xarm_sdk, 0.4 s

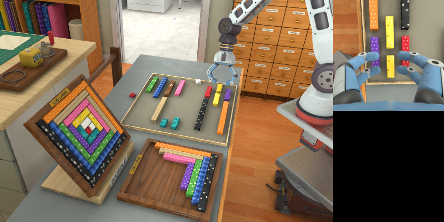R 613 -299 50, 27 27 -92, 70 -71 0, 36, tips 18 -26 131, 18 26 131, -18 27 131, -18 -26 130. Base. Camera 1444 629 758, -42 -70 -58, -87 50 2
arm.set_servo_cartesian([613.2, -298.9, 49.6, 179.9, -22.5, 44.8])
arm.set_gripper_position(245)
arm.move_thumb(18.4, -26.2, 130.7)
arm.move_index(18.4, 26.2, 130.8)
arm.move_middle(-18.4, 26.5, 130.9)
arm.move_ring(-18.4, -26.2, 130.4)
base.move(0.0, 0.0, 0.0)

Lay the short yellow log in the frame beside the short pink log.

arm.set_servo_cartesian([616.2, -302.6, 32.6, 180.0, -22.4, 44.8])
arm.set_gripper_position(179)
arm.move_thumb(18.4, -21.2, 130.7)
arm.move_index(18.4, 21.7, 130.8)
arm.move_middle(-18.4, 22.0, 130.9)
arm.move_ring(-18.4, -21.2, 130.4)
